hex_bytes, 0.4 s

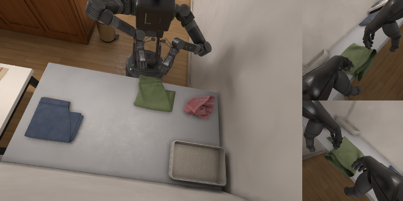R 61 957 667, 10 98 -15, 17 -16 -97, 64, tips 15 7 124, 21 87 125, 4 86 125, -13 87 122, -27 88 109. L 202 955 647, -13 99 -11, 45 16 88, 64, tips 15 -7 125, 21 -86 125, 4 -87 125, -12 -87 122, -28 -90 109. Base. Camera 1039, 11 92 37, 99 -12 0

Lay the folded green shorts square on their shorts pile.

7EF94574A8BD7CB8E253180080080080080080080080080080080080080180C8006B974572B7457BA69753F800800800800800800800800800800800800800800800800800800
